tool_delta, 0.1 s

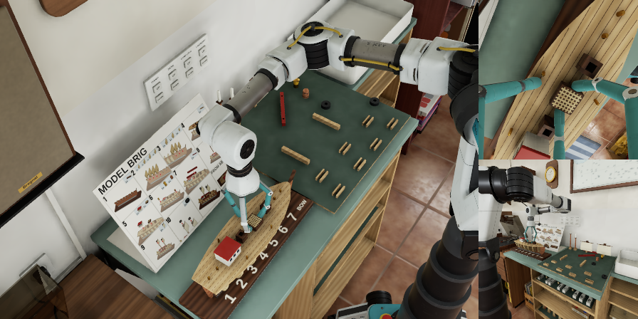R -38 1168 778, 7 100 -4, 81 -8 -58, 46, tips 0 -34 199, 22 15 198, -22 15 198. Base. Camera 2112, -4 76 64, 100 6 0

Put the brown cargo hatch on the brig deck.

R500502495500500500487t500498501i495502500m505502500 B500500500
